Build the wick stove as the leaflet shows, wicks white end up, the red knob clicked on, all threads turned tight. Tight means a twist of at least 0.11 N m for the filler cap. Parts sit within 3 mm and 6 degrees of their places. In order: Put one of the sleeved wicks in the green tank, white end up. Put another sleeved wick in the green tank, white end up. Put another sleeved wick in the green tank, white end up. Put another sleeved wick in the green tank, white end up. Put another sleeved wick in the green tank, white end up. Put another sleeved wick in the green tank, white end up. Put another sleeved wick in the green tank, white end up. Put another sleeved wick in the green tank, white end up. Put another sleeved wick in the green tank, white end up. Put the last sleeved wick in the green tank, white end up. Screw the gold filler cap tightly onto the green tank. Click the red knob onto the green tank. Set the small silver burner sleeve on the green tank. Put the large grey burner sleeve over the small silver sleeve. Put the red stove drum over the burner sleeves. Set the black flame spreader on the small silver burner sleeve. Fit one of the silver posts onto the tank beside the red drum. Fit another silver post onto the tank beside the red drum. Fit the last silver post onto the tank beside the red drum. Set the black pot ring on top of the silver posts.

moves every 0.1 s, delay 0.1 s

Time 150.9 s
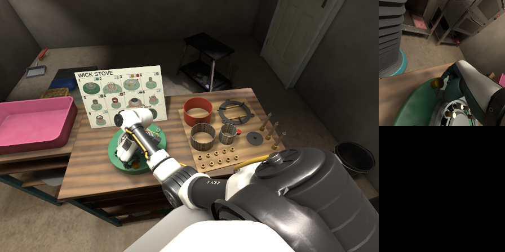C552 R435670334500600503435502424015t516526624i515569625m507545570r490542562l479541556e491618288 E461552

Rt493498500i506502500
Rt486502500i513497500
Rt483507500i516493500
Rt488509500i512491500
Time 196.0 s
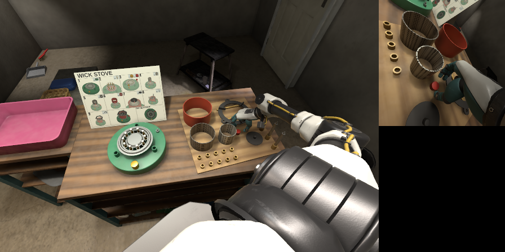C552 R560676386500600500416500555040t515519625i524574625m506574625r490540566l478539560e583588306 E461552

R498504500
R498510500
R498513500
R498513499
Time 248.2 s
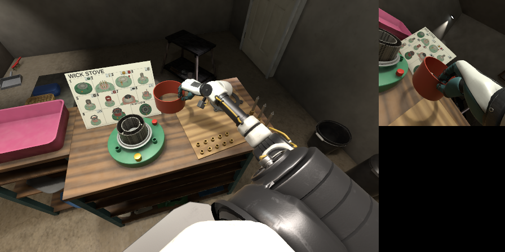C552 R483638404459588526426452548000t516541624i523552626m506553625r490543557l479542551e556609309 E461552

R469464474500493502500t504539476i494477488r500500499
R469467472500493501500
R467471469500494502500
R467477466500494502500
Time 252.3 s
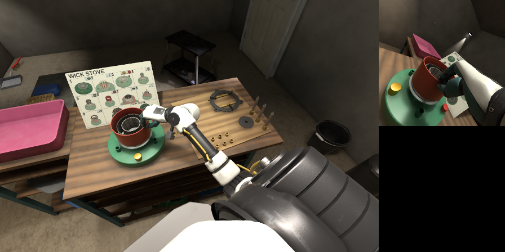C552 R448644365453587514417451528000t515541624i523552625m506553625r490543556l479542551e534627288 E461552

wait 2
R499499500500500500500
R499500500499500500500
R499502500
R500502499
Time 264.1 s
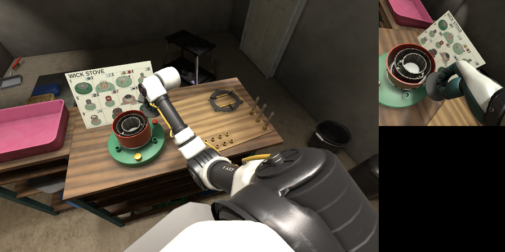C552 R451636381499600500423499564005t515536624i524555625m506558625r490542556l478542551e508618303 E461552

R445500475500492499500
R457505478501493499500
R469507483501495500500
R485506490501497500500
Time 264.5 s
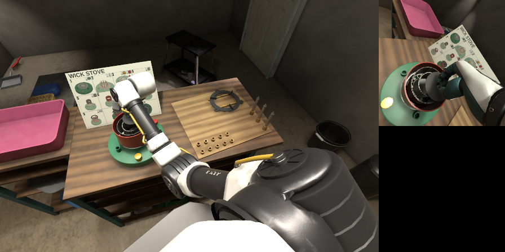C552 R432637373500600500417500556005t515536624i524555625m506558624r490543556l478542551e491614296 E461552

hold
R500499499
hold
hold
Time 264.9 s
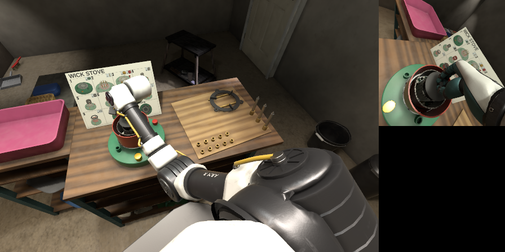C552 R429639371500600500416500554005t515536624i524555625m506558624r490543556l478542551e488614294 E461552

Rt500510497m500494498
hold
hold
hold
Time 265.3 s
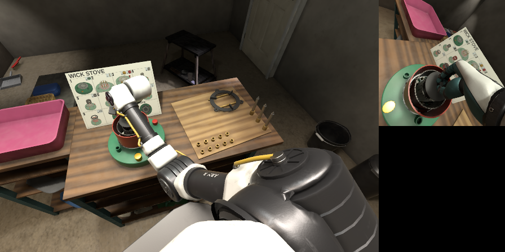C552 R429639371500600500416500554005t514536624i524555625m506558625r490543556l478542551e488614294 E461552

hold
hold
R501499499
hold
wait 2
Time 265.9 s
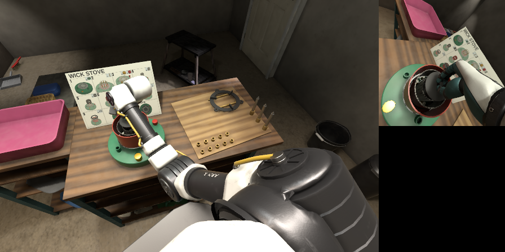C552 R429639371500600500416500554005t514536624i524555625m506558625r490543556l478542551e488614294 E461552

hold
R500499497502500500500
R501501496503500501500
R500503496503500501500
R500503498
R499504498
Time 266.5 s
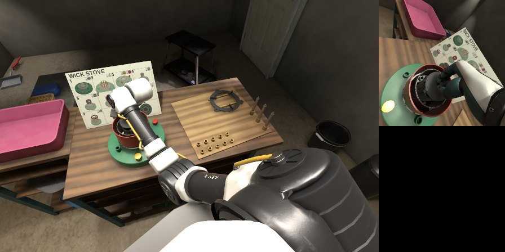C552 R430640371499600503416497554005t514536624i524555625m506558625r490543556l478542551e489615292 E461552

R500504499
R499504499
R500504499
R500504498
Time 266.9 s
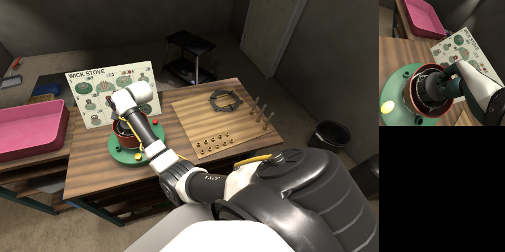C552 R429642371499600503416497554005t514536624i524555625m506558625r490543556l478542551e489616292 E461552

R500503498
R500503498
R500503499
R500504499
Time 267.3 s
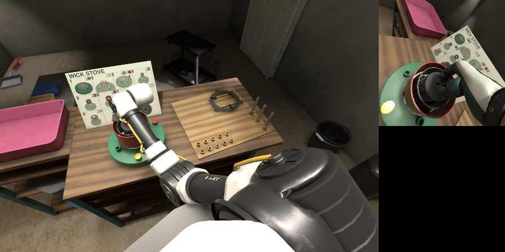C552 R429644371499600503416497554005t514536624i524555625m506558625r490543556l478542551e490616291 E461552

R500503499
hold
R500500498
hold
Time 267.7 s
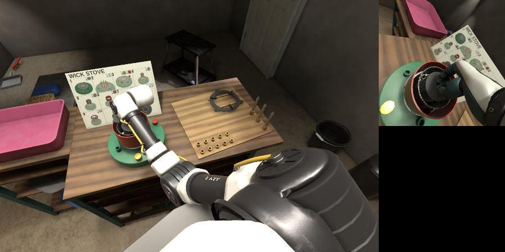C552 R429646371499600504416497554005t514536624i524555625m506558625r490543556l478542551e490616292 E461552

hold
R500498499
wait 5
Rt502510497m500493496
hold
Rt501507498i499497499m500495498
Rt500502500i500499500m499499500
Rt500499500i500501500m500501500
Rt500497500i500503500m500503500
Rt500495500i500507500m500505500
Rt500492500i500510500m500507500r500500503l500499501
Rt500492500i500507500m500505500r500500504l501498505
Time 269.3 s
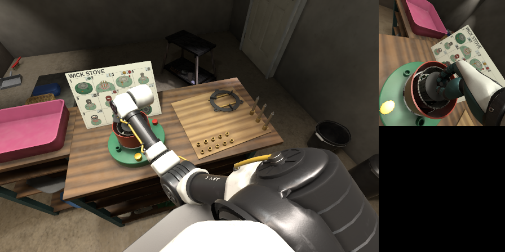C552 R429646371499600503416497554012t515533624i524559625m506561625r490543556l478542551e490616292 E461552

Ri500503500m500502500r500496505l500498504
R500497498t501496500r500498505l501499506
R500490498t501500500r500500503
R501482499i500502500m500502500r500501503l501500503
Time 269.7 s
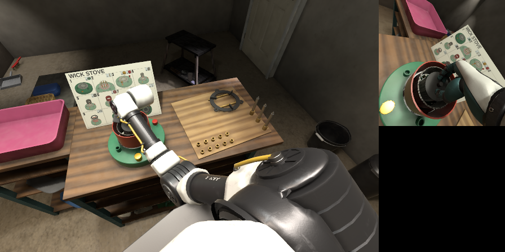C552 R430646371499600503416497554026t515525624i524566625m506566625r490540562l478540556e490616292 E461552

R509478504500503500500t500501500r500500502
R520480510500506500500m500501500l500500501
R538487518500510500500r500499501
R551494524499512500500
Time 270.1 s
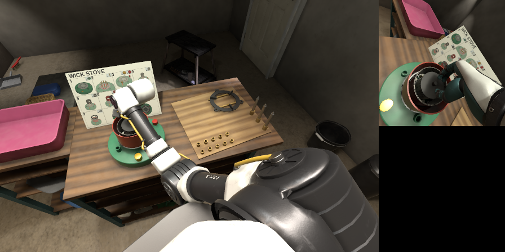C552 R435638374499600504419497558027t515526624i524567625m506567625r490541565l479539559e494617295 E461552

R560499527499515500500
R561502527499515500500
R562503525500516500500
R562504524500515499500
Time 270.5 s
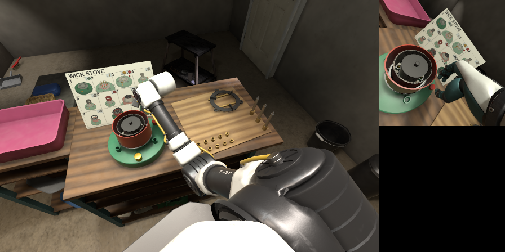C552 R454638383499600502430498571027t515526624i524567625m506567625r490540566l479539559e506619300 E461552

R562505523499515499500
R562505524499516499500
R563506523499516499500
R562506522499515499500
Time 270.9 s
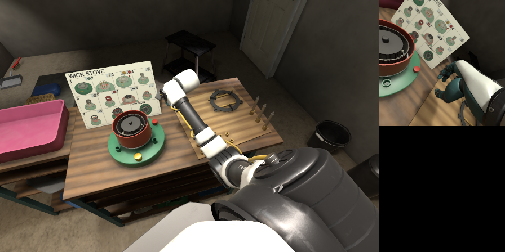C552 R478641392500600501446499584027t515526624i524567625m506567625r490540566l479539559e527619305 E461552

R563506522499515498500
R562506522499515498500
R562506522499515499500
R562505521499515499500
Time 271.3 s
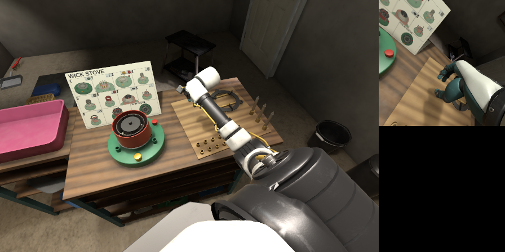C552 R502644401502600499464501593027t515526624i524567625m506567625r490540566l479539559e545614309 E461552

R563503521500516499500
R564503520500516499500
R564502519500516499500
R565501518500515500500
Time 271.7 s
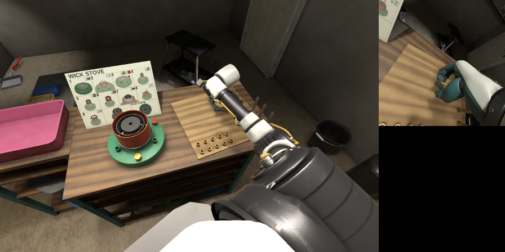C552 R526646410503600498484503599027t515526624i524567625m506567625r490540566l479539559e558606312 E461552

R565499517501515500500
R566498515501515500500
R565497512501515500500
R566496510502516500500
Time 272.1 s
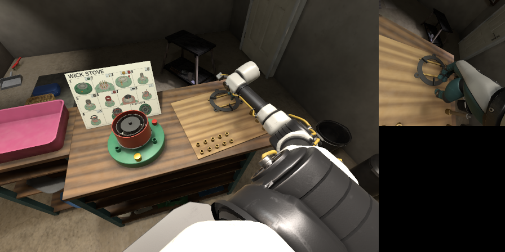C552 R554647418502600497506503600027t515526624i524567625m506567625r490540566l479539559e568595315 E461552

R564496508502515500500
R561497505502514500500
R550500502502511501500
R536502499501509501500
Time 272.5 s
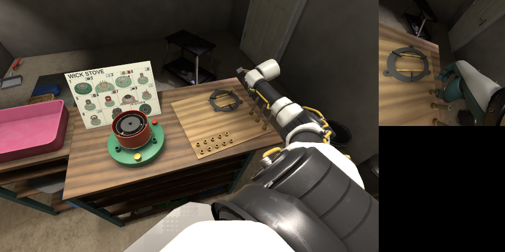C552 R575647421500600499523501597027t515526624i524567625m506567625r490540566l479539559e571591316 E461552

R518501498501505500500
R505499498
hold
hold
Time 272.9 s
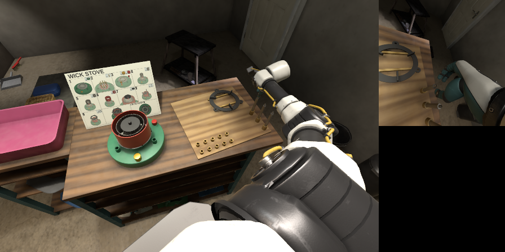C552 R585648421499600500531500595027t515526624i524567625m506567625r490540566l479539559e572589317 E461552

hold
hold
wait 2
R498497498
hold
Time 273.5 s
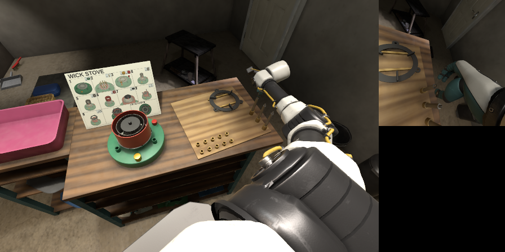C552 R585648421500600500531500595027t515526624i524567625m506567625r490540566l479539559e572589317 E461552

hold
hold
R499504497
R499511497
R499516497
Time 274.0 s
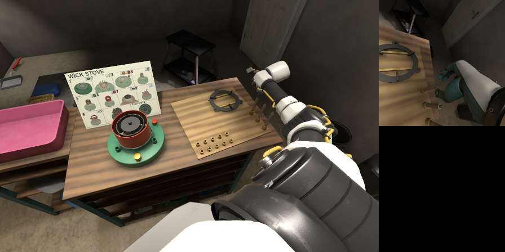C552 R585649421500600500531500595027t515526624i524567625m506567625r490540566l479539559e572590317 E461552

R499516498
R499515498
R499513498
R499507498
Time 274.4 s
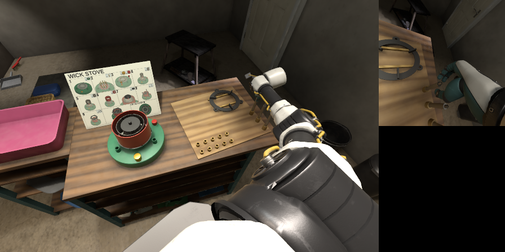C552 R585656421500600500531500595027t515526624i524567625m506567625r490540566l479539559e566593318 E461552

hold
hold
Rt500504500i500495500m500495500
hold
Rt500504500i500495500m500495500
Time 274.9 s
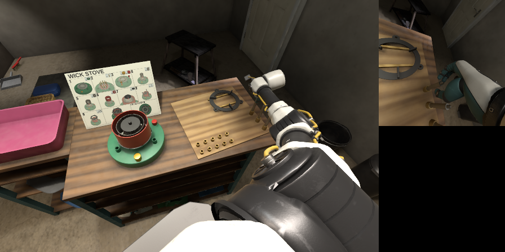C552 R585657421500600500531500595025t515527624i524566626m506566625r490540566l479539559e565594318 E461552

Rt500504500i500495500m500495500
Ri500495500m500495500
Rt500503500i500494500m500495500
Rt500504500i500494500m500495500
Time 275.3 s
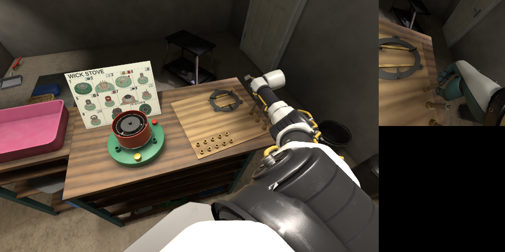C552 R585657421500600500531500595011t515532624i524558626m506558625r490540566l479539559e565594318 E461552

Ri500494500m500495500
Rt500501499i499498499m500499499
Rt500506498i499497498m500498498r500500499l500500499
Rt501512497i499496498m499497498r500500497l500500497
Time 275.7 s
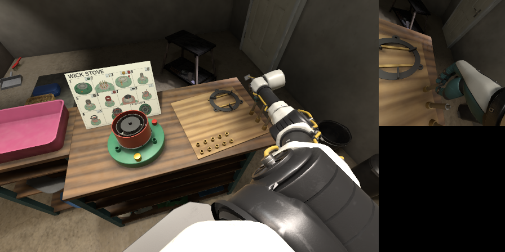C552 R585657421500600500531500595008t515532625i524554626m507555626r490540566l479539559e565594318 E461552

Rt501512496i499495498m499495498
Rt501512497i498494498r500500497l501501497
Rm500494498r500500497
Rm500494497r500500497l501501498
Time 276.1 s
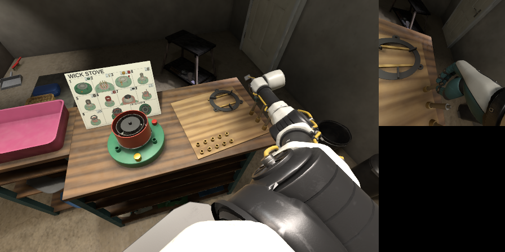C552 R585657421500600500531500595006t515535624i524555625m506556625r490540562l479540556e565594318 E461552

Rr500500497l500500498
hold
Rr500501497l500500498
R499492498
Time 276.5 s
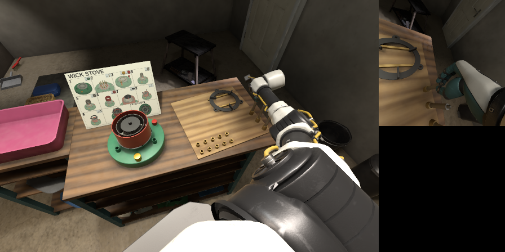C552 R585657421500600500531500595006t515535624i523555626m506556625r490540558l479540553e565594318 E461552

R499483498
R499475498r499501499l500501499
R498471497
R488475497499498500500
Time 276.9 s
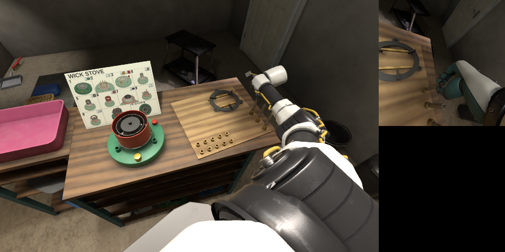C552 R585651421500600500531500595006t515535624i523555626m506556625r490541557l478541552e570591317 E461552

R471481498499497500500r500502499
R452489499498495500500
R439493498498493500500
R433493498498492500500
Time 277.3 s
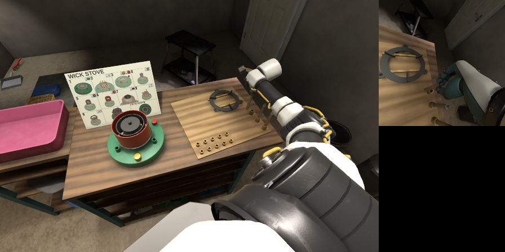C552 R573646421500600499527501596006t515535624i523555626m506556625r490543556l478542551e571591316 E461552

R431493496499491500500
R433491495500491500500
R433491494501491500500
R434490493501491500500
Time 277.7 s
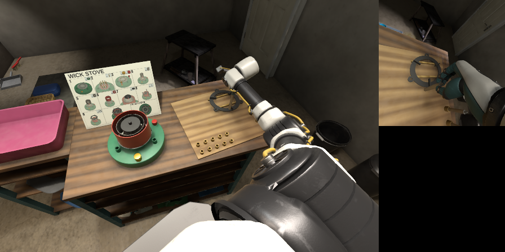C552 R548644420501600498515502599006t515535624i523555626m506556625r490543556l478542551e562598317 E461552

R433489493501490500500
R435488492501490500500
R434487492501490500500
R434487491501490501500
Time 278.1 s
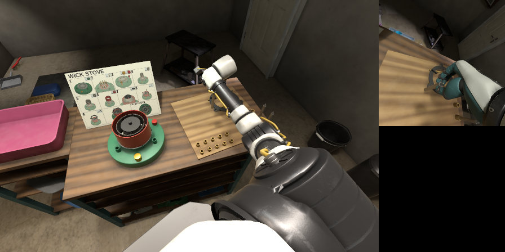C552 R522640417501600499503501600006t515535624i523555626m506556625r490543556l478542551e548605317 E461552

R433487491501489501500
R435488491501490501500
R435488490501490501500
R435488489501490501500
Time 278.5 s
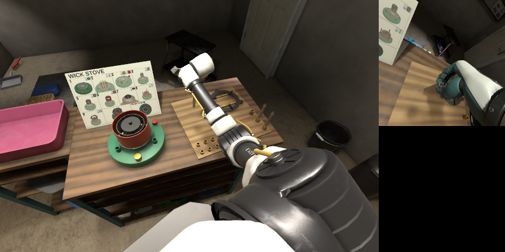C552 R497636415500600501489499599006t515535624i523555626m506556625r490543556l478542551e530609317 E461552

R435487489501490501500
R435487488500490501500
R436487487500491500500
R436487485500491500500
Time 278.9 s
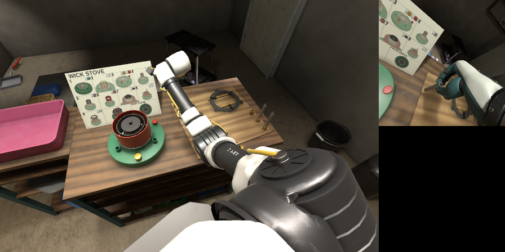C552 R473632411499600501476499597006t515535624i523555626m506556625r490543556l478542551e512608316 E461552

R436487484500491500500
R436486482500491501500
R437485481500492500500
R439485479500492500500
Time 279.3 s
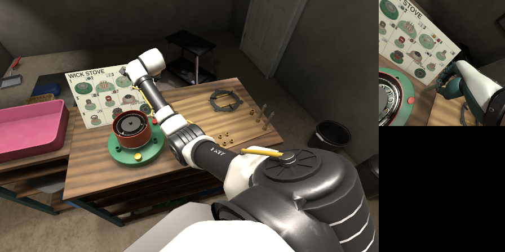C552 R448628405499600500465499594006t515535624i523555626m506556625r490543556l478542551e494603314 E461552

R441486478500492500500
R449489479500493500500
R460493482500495500500
R474497487
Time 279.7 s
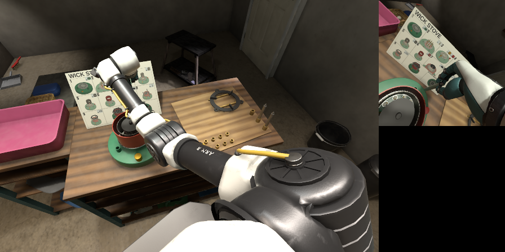C552 R427624398500600500456500590006t515535624i523555626m506556625r490543556l478542551e480596311 E461552

R488499493500499500500t500511496i499494498m500494498
hold
hold
hold
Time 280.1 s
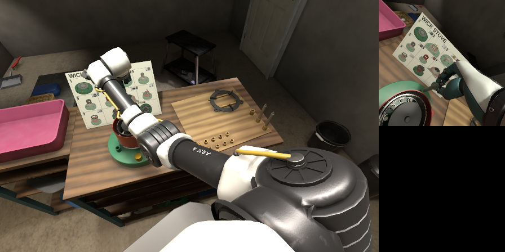C552 R422624395500600500454500589006t515535624i524555626m506556626r490543556l478542551e476593309 E461552

hold
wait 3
R501498499
hold
hold
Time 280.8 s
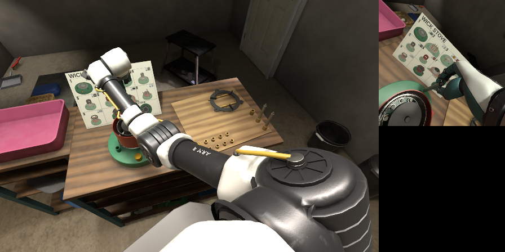C552 R422624395500600500454500589006t515535624i524555626m506556626r490543556l478542551e477593309 E461552

hold
R501504497499500501500
R501510497497500502500
R501516497497500502500
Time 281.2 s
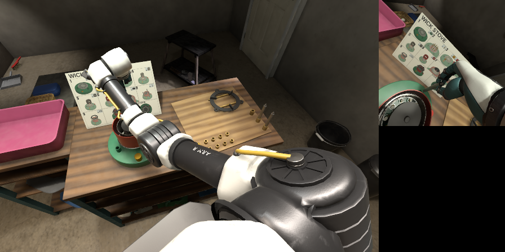C552 R422624395499600500454500589006t515535624i524555626m506556626r490543556l478542551e477594309 E461552

R500517497497500502500
R500520497
R500520497
R500519498
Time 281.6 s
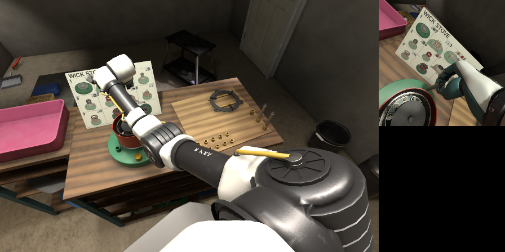C552 R423631395497600496454503589006t515535624i524555626m506556626r490543556l478542551e478595309 E461552

R500516498
R500509499
Rt501511497m499493496
hold
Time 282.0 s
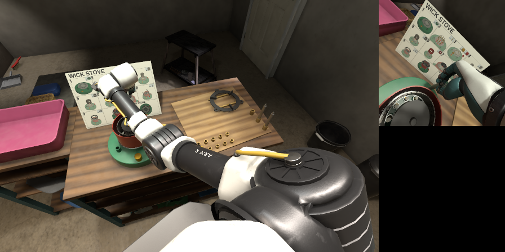C552 R423639395497600495454503589006t515535624i524555626m506556626r490543556l478542551e479597309 E461552

hold
hold
R500499498
R499501498500500501500
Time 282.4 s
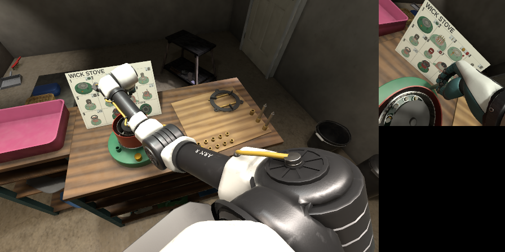C552 R423639395497600495454503589005t515535624i524554626m506555625r490543556l478542551e479597309 E461552

R499503498
R499504499
R500504499
R500504498
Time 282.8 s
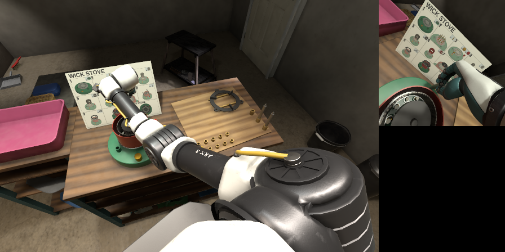C552 R422640395496600495454502589005t515535624i524554625m506555625r490543556l478542551e479597309 E461552

R500498499
R500498498
hold
hold
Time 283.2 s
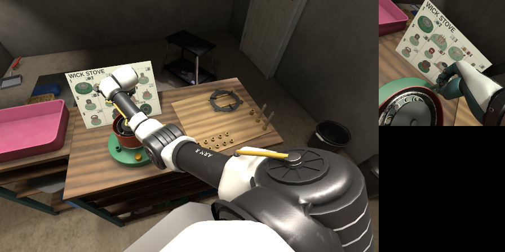C552 R422640395496600495454502589005t515534624i524554625m506555625r490543556l478542551e479596309 E461552

hold
hold
R500497498
R500492498i499495498m500495498
R500486498
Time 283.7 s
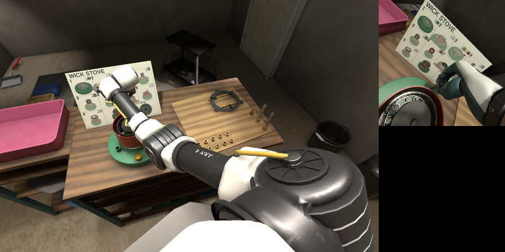C552 R422640395496600495454502589005t515534624i524554625m506555625r490543556l478542551e479597309 E461552

R500482498
R500481498
R500481498
R500480499
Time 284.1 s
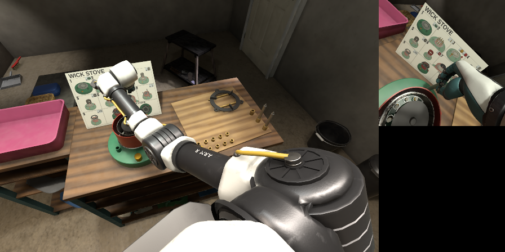C552 R422635394496600495454502589005t515535624i524554625m506555625r490543556l478542551e479596309 E461552

R500481499
R500481499
R500482498
R500483498
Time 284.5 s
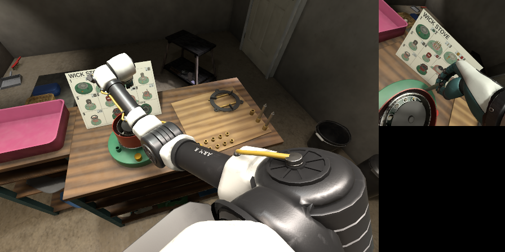C552 R422629395496600495454502589005t515535624i524554625m506555625r490543556l478542551e478595309 E461552

R500487498
hold
hold
hold
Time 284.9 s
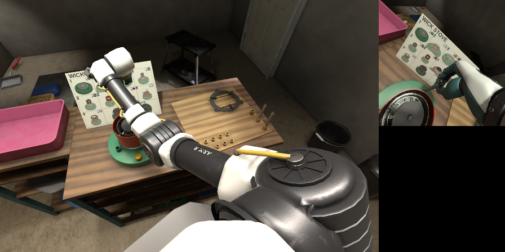C552 R423624395496600495454502589005t515535624i524554625m506555625r490543556l478542551e478594310 E461552

hold
R500504499499500501500
R500510499497500502500
R501515499496500502500
R500516500
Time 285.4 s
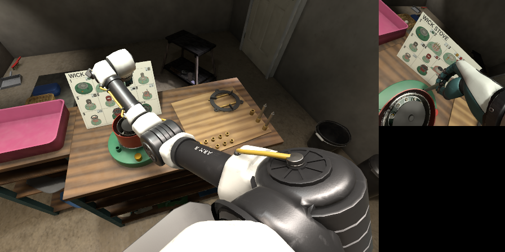C552 R422627395494600493454504589005t515535624i524554625m506555625r490543556l478542551e478594310 E461552

R500518499499500501500
R500520498
R500519498
R500516499
